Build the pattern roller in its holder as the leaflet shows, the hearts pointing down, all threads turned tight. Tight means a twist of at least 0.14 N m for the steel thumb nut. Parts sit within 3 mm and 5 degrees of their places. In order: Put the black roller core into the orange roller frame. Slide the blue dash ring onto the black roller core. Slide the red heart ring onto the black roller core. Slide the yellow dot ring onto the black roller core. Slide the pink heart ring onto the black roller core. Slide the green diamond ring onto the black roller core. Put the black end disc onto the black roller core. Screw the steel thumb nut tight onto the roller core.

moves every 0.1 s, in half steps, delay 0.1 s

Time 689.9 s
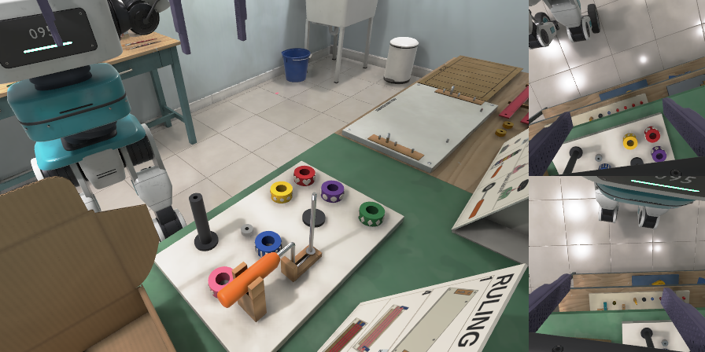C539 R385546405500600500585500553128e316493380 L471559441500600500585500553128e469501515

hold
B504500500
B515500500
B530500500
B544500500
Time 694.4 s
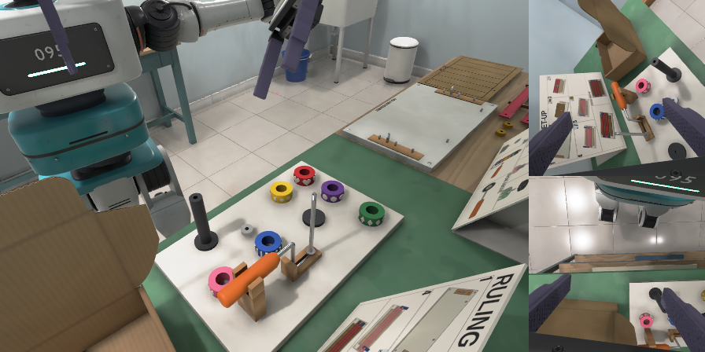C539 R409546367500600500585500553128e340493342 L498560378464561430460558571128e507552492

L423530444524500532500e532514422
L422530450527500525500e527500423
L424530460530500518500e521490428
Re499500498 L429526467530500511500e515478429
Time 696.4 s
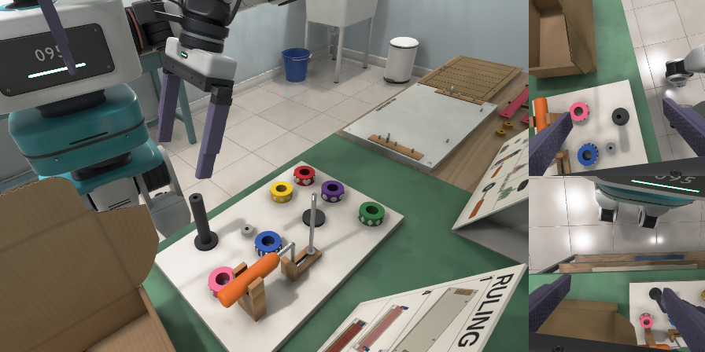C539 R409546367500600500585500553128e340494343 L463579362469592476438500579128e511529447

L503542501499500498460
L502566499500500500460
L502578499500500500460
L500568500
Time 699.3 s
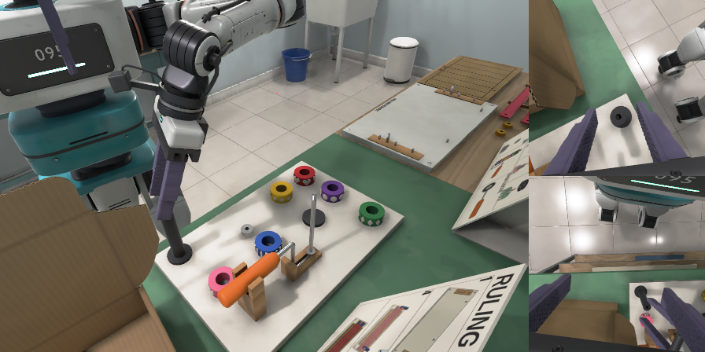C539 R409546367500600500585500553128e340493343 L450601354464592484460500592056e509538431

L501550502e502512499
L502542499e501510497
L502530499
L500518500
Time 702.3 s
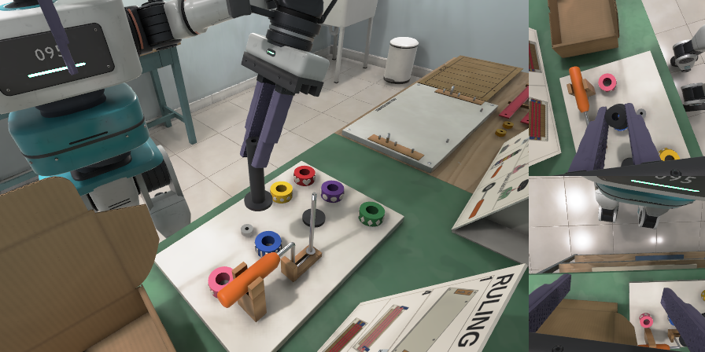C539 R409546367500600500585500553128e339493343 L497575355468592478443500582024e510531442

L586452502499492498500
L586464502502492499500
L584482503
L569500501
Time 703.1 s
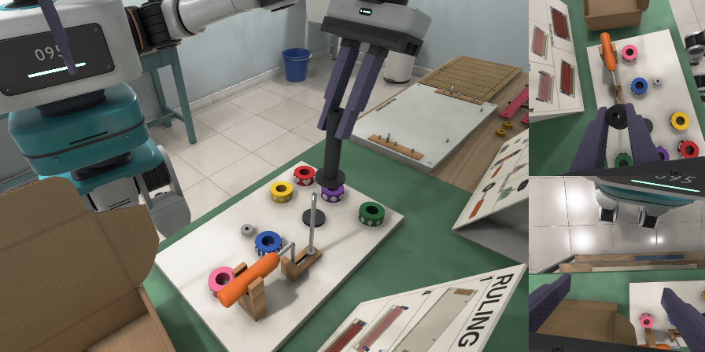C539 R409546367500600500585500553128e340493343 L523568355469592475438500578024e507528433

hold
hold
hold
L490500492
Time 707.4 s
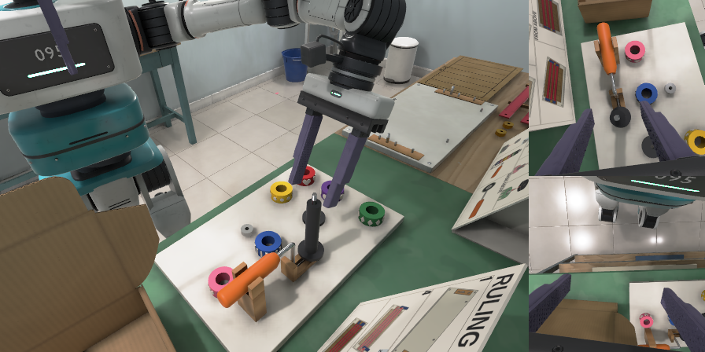C539 R409546367500600500585500553128e340493343 L513588350471592473433501574066e511536440

L457488512500466500500
L456498511501464502500
L456502511501464502500
L457514512501464502500e502492535
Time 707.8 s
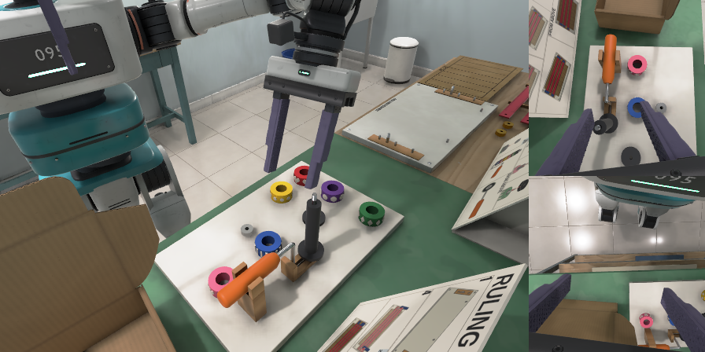C539 R409546367500600500585500553128e340493343 L504585352480592467416501553066e512535449

L459528511500466500500e502494530
L470558509498474501500e504510519
L479586505499484503500
L492600503
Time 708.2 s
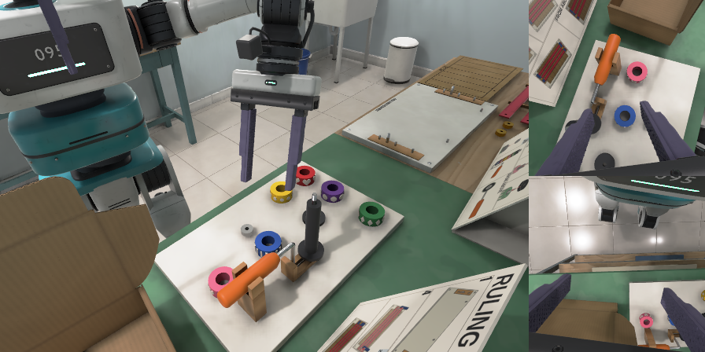C539 R409546367500600500585500553128e339493343 L497594354488592463406501533066e513537454

L498602501500498500500
L500598500
L500586500e503526493
L500564500e500514490
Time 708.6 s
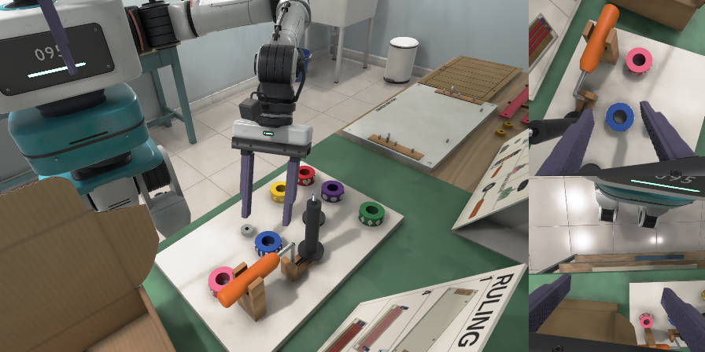C539 R409546367500600500585500553128e339493343 L496616354488592463405500532066e514544453

L500542500
L500520500
hold
hold
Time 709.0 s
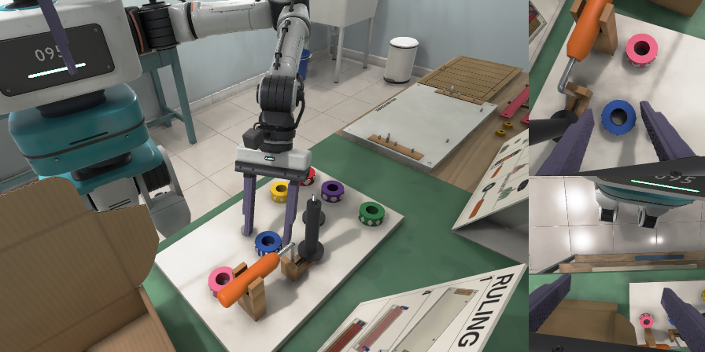C539 R409546367500600500585500553128e340494343 L496624354488592463405501532066e514545452

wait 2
L500508500
L500518500
L501530502
L501532502
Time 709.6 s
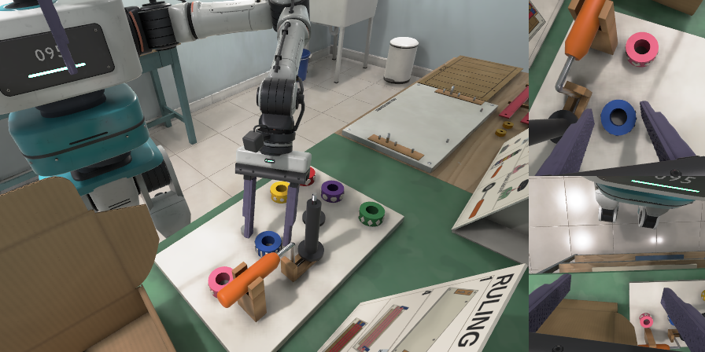C539 R409546367500600500585500553128e340494343 L496627354488592463405500532066e514547452

L500526500
L498518501
L500508500
hold
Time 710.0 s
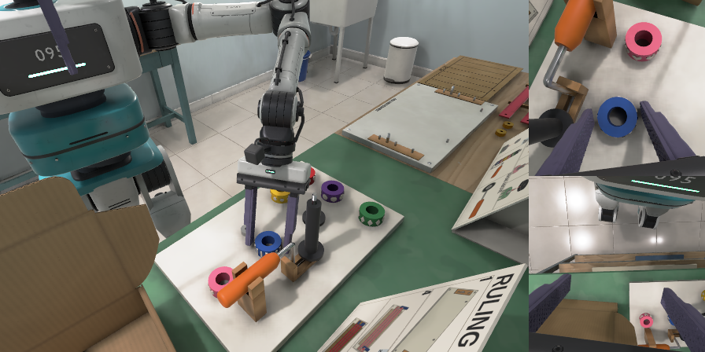C539 R409546367500600500585500553128e340494343 L496632355488592463405500532066e514548451

hold
L500500500
L500500500500500500477
hold
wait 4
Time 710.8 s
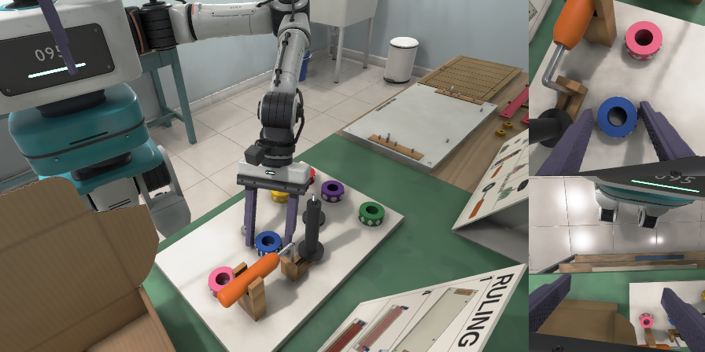C539 R409546367500600500585500553128e340494343 L496632355488592463405501532053e514548451

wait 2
L500498500
L500482500
L500458500
L500430500
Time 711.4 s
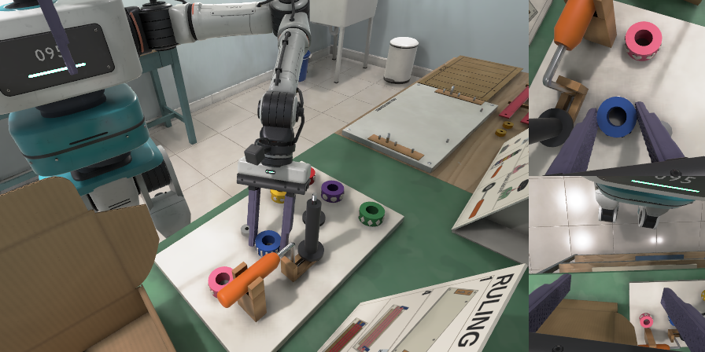C539 R409546367500600500585500553128e340494343 L496629355488592462405501532053e514547452

L500410500500504500500e498466511
L506400498500512500500
L512402497501522502500
L517416496501530502500
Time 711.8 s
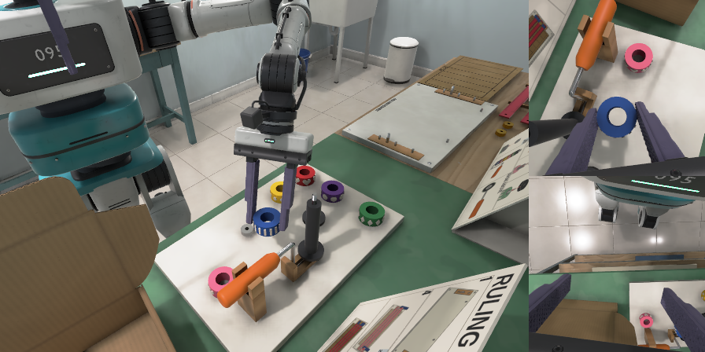C539 R409546367500600500585500553128e340493343 L497609354486592463407501537053e514541454

L518432495502536499500
L520444494502538499500
L522450492500538500500
L526454492500536500500
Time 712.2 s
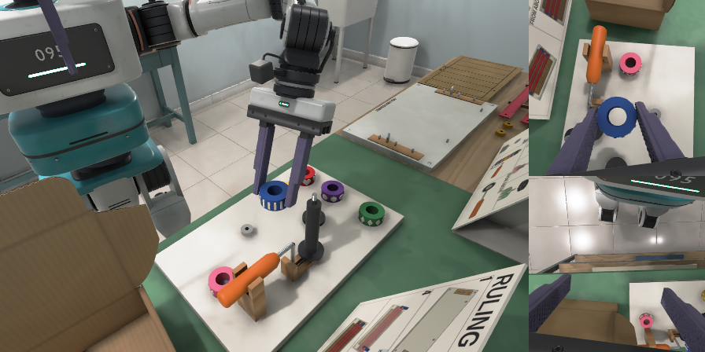C539 R409546367500600500585500553128e340493343 L501595353476592469421500561053e513538448

L535458491499534498500
L555470484499526498500e488486450
L570490481500516500500
L551514487502508499500
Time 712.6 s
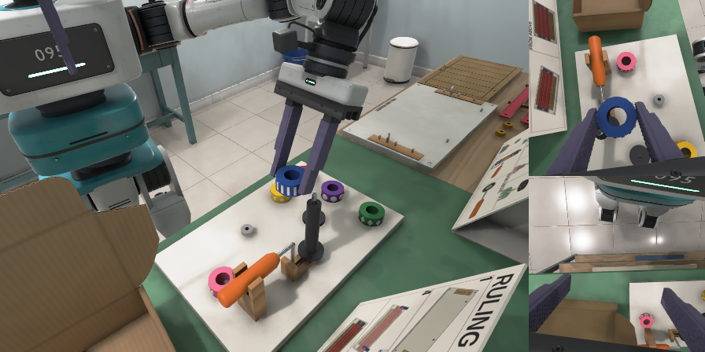C539 R409546367500600500585500553128e340493343 L511587351470592475436500577053e510536437

L524534493501502497500
L508534497
L503524501
L501516502
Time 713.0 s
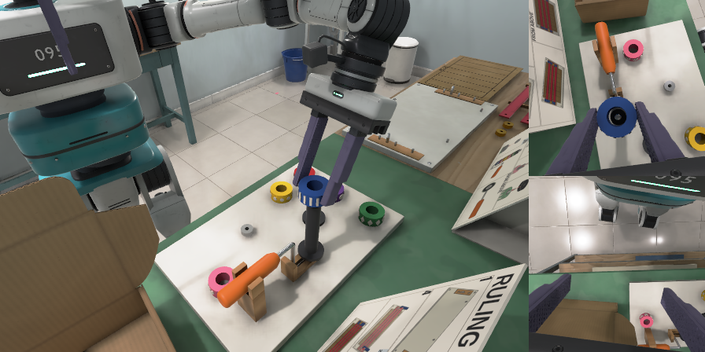C539 R409546367500600500585500553128e340493343 L516593349470592476438500579053e510539436

L502510499
hold
hold
hold
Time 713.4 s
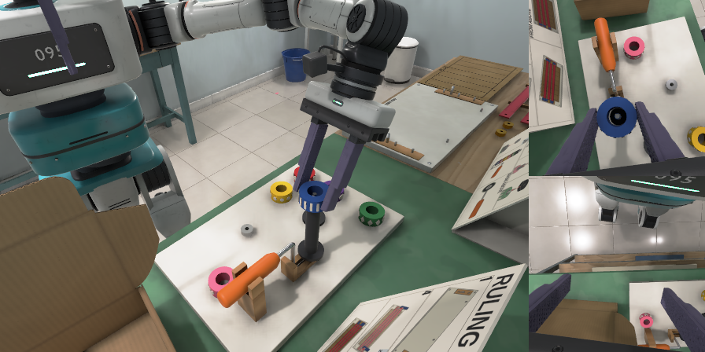C539 R409546367500600500585500553128e340493343 L516595349470592476438500578053e510539436

L498500501
hold
L501502502
L500504500
L500506500
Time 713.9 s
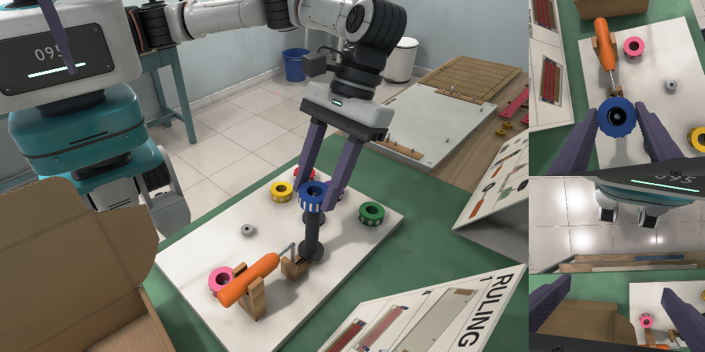C539 R409546367500600500585500553128e339493343 L516595349470592476438500578053e510540436

L500506500
L500508500
L500508500
hold
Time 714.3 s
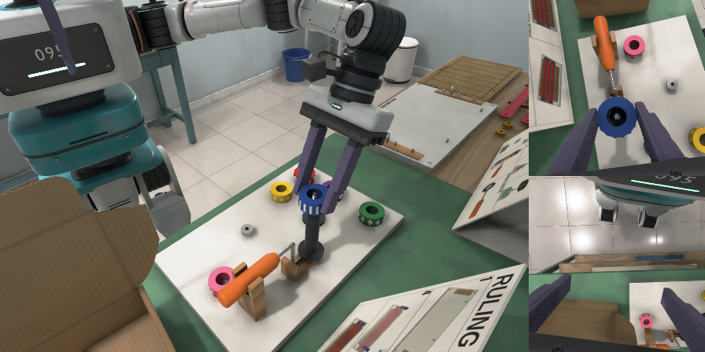C539 R409546367500600500585500553128e339493343 L516597349470592476438500578053e510540436

hold
hold
L500520500
L500540500
L500558500
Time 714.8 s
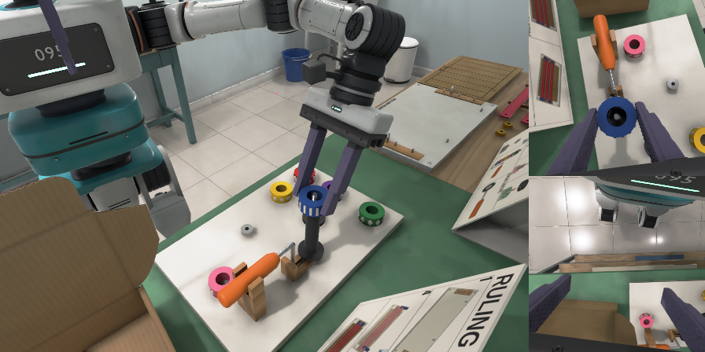C539 R409546367500600500585500553128e339493343 L516600349470592476438500578053e511542436

L500566500e502520503
L500572500
L500570500
L500566500
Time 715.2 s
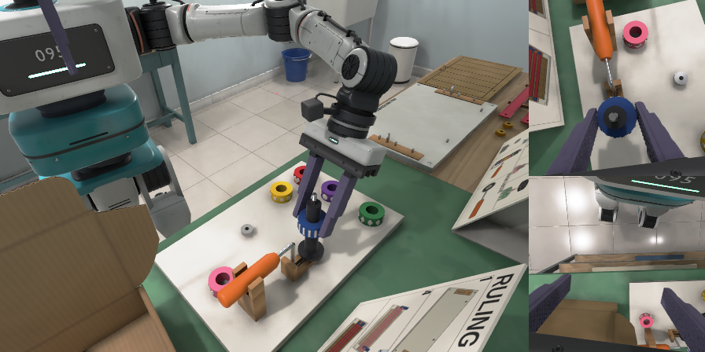C539 R409546367500600500585500553128e340494343 L516614349470592476438500578053e511548436

L500558500
L500540500
L500522500500500500513
L500508500
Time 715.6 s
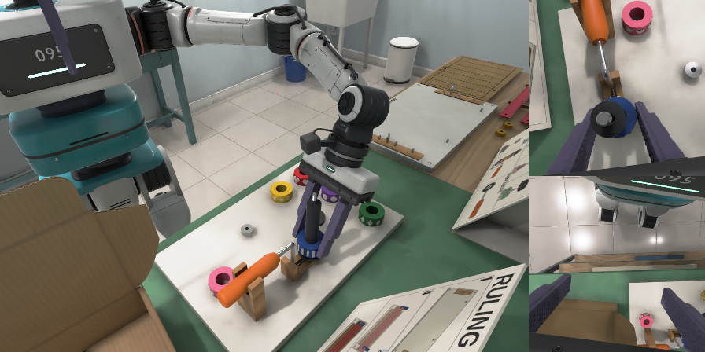C539 R409546367500600500585500553128e340494343 L516625349470592476438500578053e511552436

hold
hold
hold
hold
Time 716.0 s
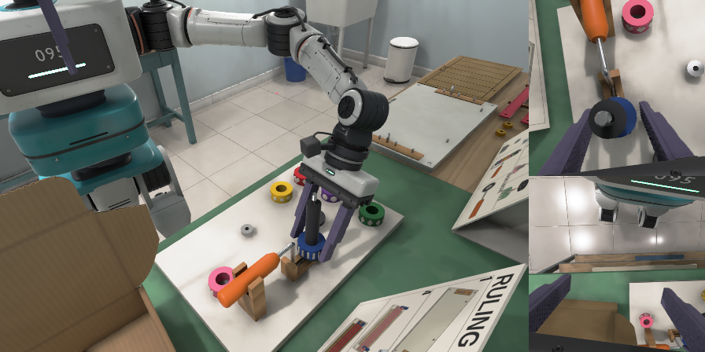C539 R409546367500600500585500553128e340494343 L516626349470592476438500578066e511552435

hold
hold
L511494509500500500508
L526488521
L543482538
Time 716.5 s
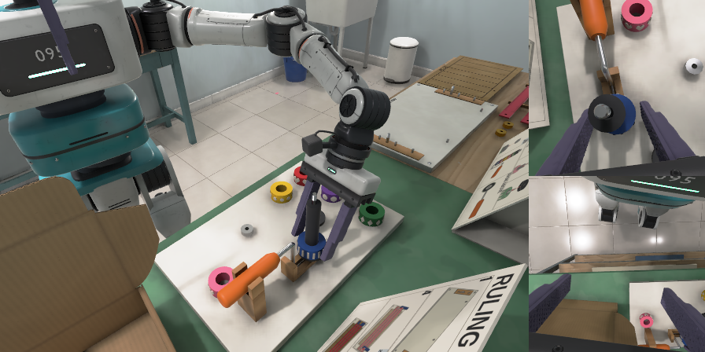C539 R409546367500600500585500553128e340494343 L518625351470592476438500578066e512552437

L549478554500498500500
L535482573500494500500e513486569
L513488586500490500500e513484593
L496492593500488500500e507488609
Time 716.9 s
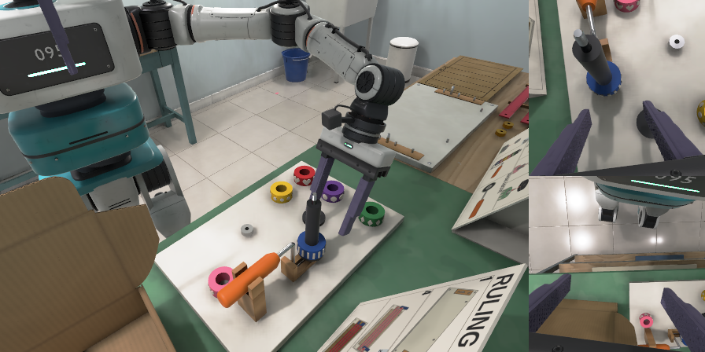C539 R409546367500600500585500553128e339493342 L526621366471592474435501576074e514550451

L487494594500486500500
L482496595501486502500
L482496595501486502500
L482496595501486502500
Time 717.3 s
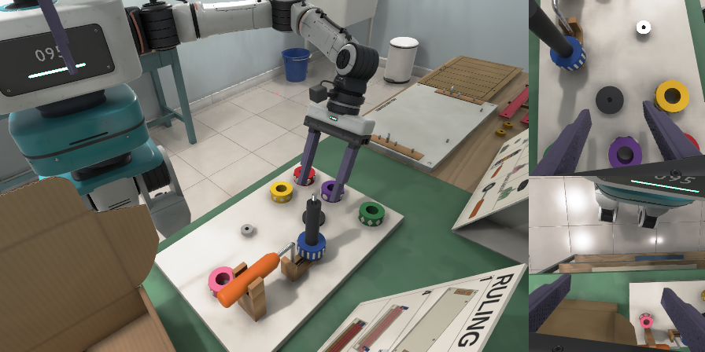C539 R409546367500600500585500553128e340494343 L523620387474592471427501568074e513550476

L484498593501486502500
L484504586501488502500
L486512575501490502500
L493520546501494502500
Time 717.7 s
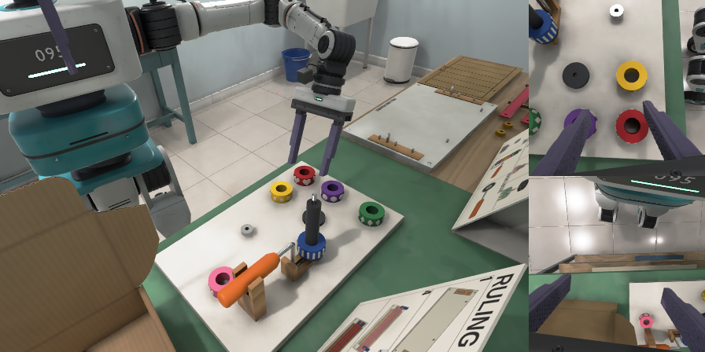C539 R409546367500600500585500553128e340494343 L519620405477592468420501561074e505552496

L496524519
L498518504
hold
hold
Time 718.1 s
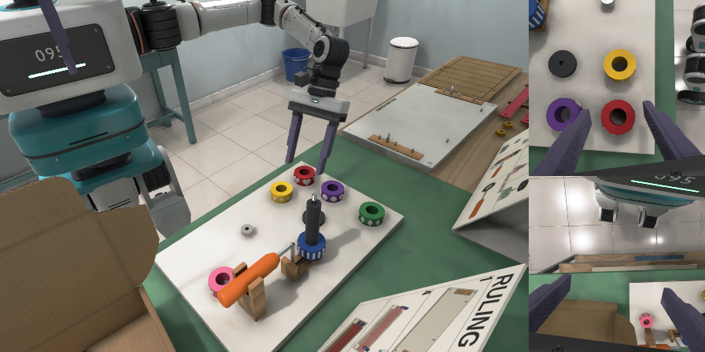C539 R409546367500600500585500553128e340494343 L519624408477592468420500560074e504552497

hold
L500508500
L500520500
L501528502
L503530501
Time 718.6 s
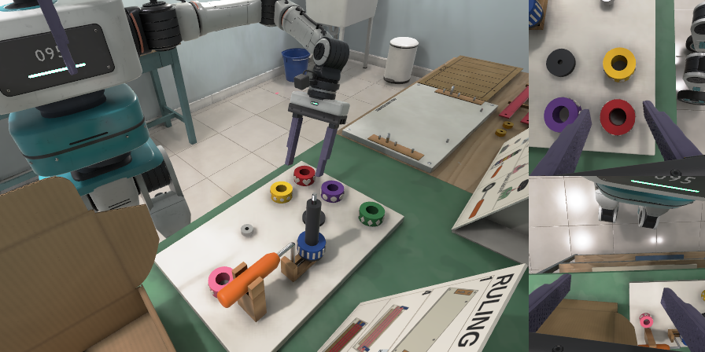C539 R409546367500600500585500553128e340494343 L519627408477592469420500560074e505552497

L502526499
L500518500
L500508500
hold
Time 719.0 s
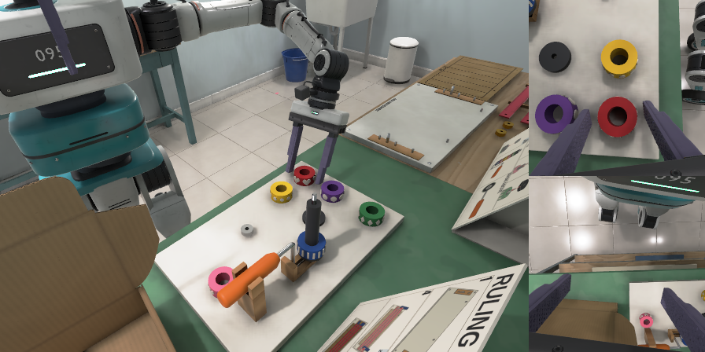C539 R409546367500600500585500553128e340494343 L519632408477592469420500560074e505553496

hold
L500500500500500500469
hold
hold
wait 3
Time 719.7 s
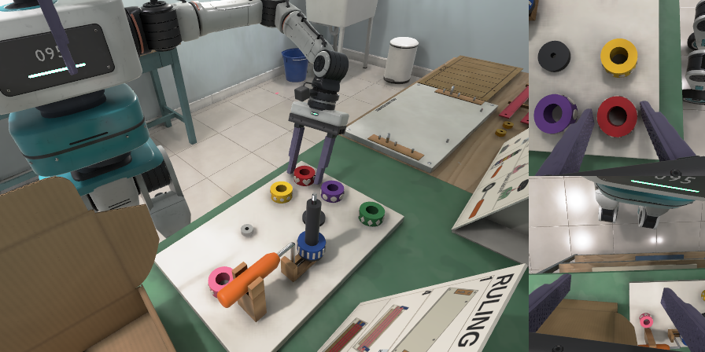C539 R409546367500600500585500553128e340494343 L519632408477592469420500560053e505553496

L500498500
L499484498
L498464494
L499446477500502500500
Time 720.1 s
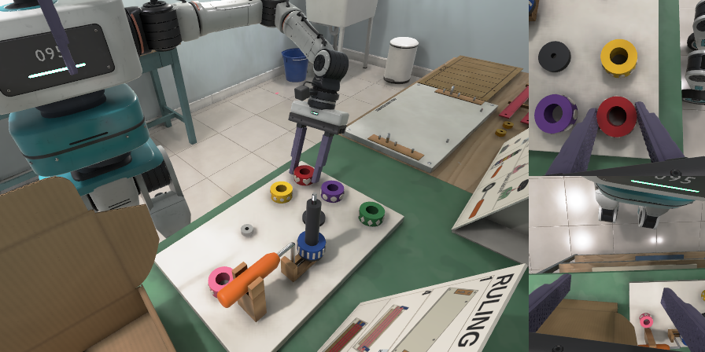C539 R409546367500600500585500553128e340494343 L519629408477592469420500560053e505552497

L498434455500508500500
L497432436500510500500
L497434425500512500500e529482429
L496436423500512500500e526474424
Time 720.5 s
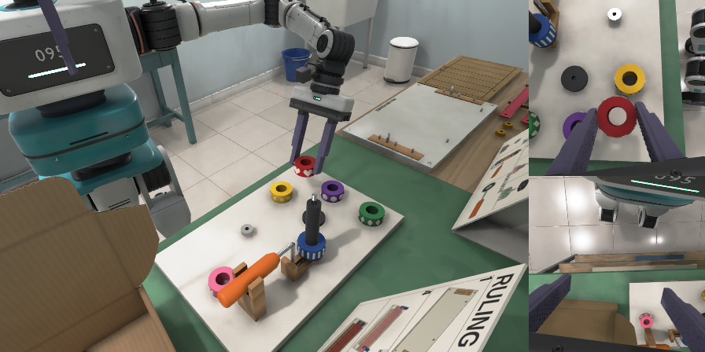C539 R409546367500600500585500553128e340493343 L519615397475592470423500564053e510550486

L497438422500512500500
L497438422500512500500
L496438420499512498500
L494436421499512498500
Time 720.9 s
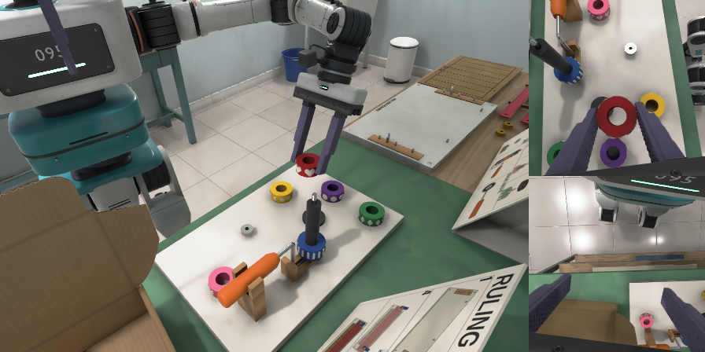C539 R409546367500600500585500553128e340493343 L518602380472592473430500571053e514544467

L494438421499512498500
L497444417500510500500
L497452415500508500500
L497476417499506498500
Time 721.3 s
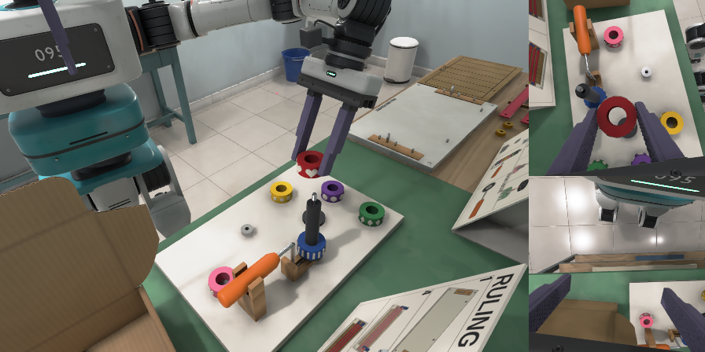C539 R409546367500600500585500553128e340493343 L517589362470592476436499577053e513539446

L498502426e482492428
L500524454e489500459
L500532483
L501530497
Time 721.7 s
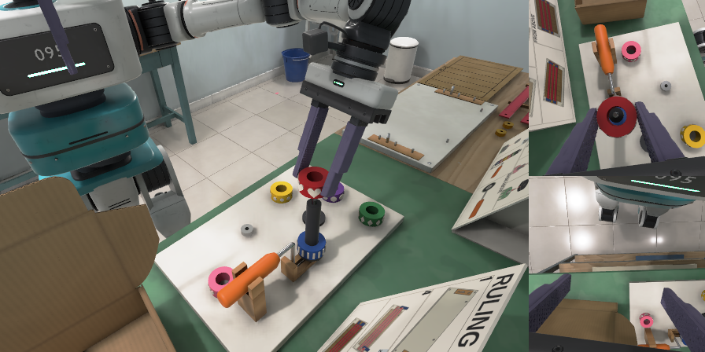C539 R409546367500600500585500553128e340493343 L516590349470592476438500578053e510538435

L501524502
L500514500
L500508500
L500504500
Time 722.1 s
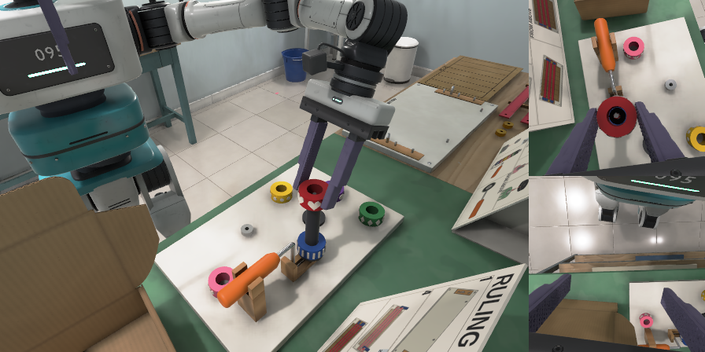C539 R409546367500600500585500553128e340493343 L516594349470592476438500578053e511540436

hold
hold
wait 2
L500502500
L500504500
